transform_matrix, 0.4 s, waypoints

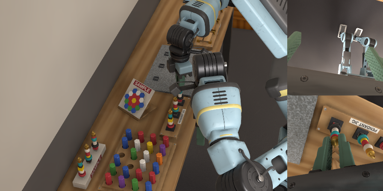R 517 -58 923, 0 1 -100, -58 82 0, 13. L 355 293 1093, 0 0 -100, 0 -100 0, 110. Base. Camera 187 1230 2040, 26 -71 -66, -95 -30 -5
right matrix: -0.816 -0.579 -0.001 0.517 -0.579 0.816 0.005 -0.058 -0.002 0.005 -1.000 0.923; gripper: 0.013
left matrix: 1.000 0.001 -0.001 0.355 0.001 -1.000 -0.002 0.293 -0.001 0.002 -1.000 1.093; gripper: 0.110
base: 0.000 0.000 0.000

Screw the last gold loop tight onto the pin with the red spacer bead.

right matrix: -0.978 0.208 0.001 0.518 0.208 0.978 -0.002 -0.058 -0.001 -0.002 -1.000 0.923; gripper: 0.000
left matrix: 1.000 0.001 0.000 0.355 0.001 -1.000 -0.002 0.293 0.000 0.002 -1.000 1.093
